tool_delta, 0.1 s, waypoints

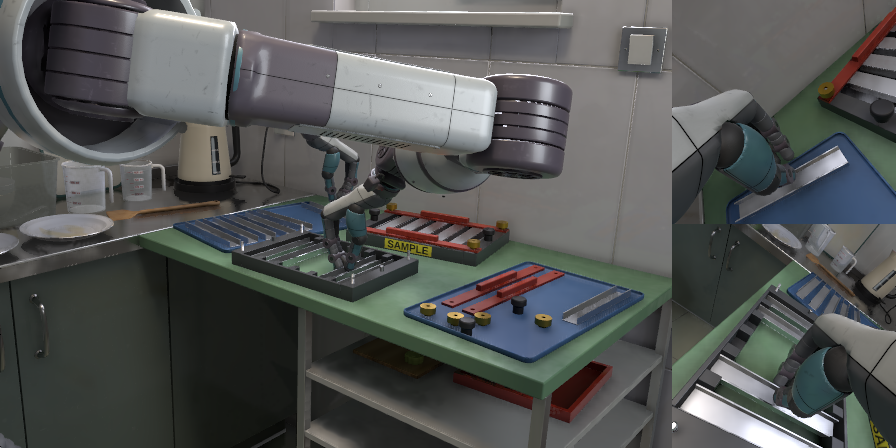R 28 450 1330, 1 100 -2, -78 2 63, 0, tips 21 47 153, 29 67 155, 5 67 155. L 14 418 1762, -5 100 -4, -81 -6 -59, 7, tips 21 -44 153, 30 -71 155, 6 -72 155. Base. Camera 477, 1 27 96, 100 -2 0

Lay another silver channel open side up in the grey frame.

R500501499499500501503t500499500i500502500m500503500 L493500499500500500499t500501500i500500500m500500500 B500500500
